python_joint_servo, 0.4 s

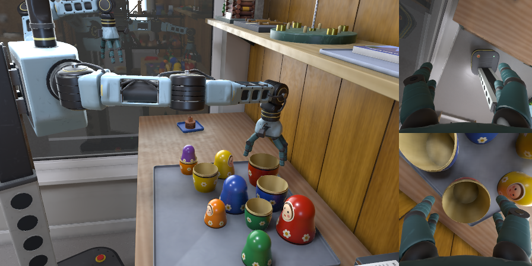R joints 91 42 -103 44 100 -82 -116, 597 -422 112, 0 0 -100, -45 89 0, 108, tips 19 -62 131, 19 62 131, -19 62 131, -19 -62 131. L joints 0 117 23 116 124 -96 124, 363 327 336, 0 0 -100, 0 -100 0, 112, tips 19 66 131, 19 -66 131, -19 -66 131, -19 66 131. Torso joints 707. Base. Camera -102 -1002 588, 53 74 -41, 82 -58 2
right.servo_j([1.586, 0.734, -1.803, 0.762, 1.743, -1.423, -2.019])
right.gripper.move(0.108)
right.move_thumb(0.019, -0.062, 0.131)
right.move_index(0.019, 0.062, 0.131)
right.move_middle(-0.019, 0.062, 0.131)
right.move_ring(-0.019, -0.062, 0.131)
left.servo_j([-0.005, 2.050, 0.397, 2.029, 2.173, -1.670, 2.160])
left.gripper.move(0.112)
left.move_thumb(0.019, 0.066, 0.131)
left.move_index(0.019, -0.066, 0.131)
left.move_middle(-0.019, -0.066, 0.131)
left.move_ring(-0.019, 0.066, 0.131)
torso.move(0.707)
base.move(0.000, 0.000, 0.000)

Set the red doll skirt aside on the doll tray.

right.servo_j([1.531, 0.713, -1.793, 0.729, 1.740, -1.380, -2.030])
right.move_middle(-0.019, 0.061, 0.131)
right.move_ring(-0.019, -0.061, 0.131)
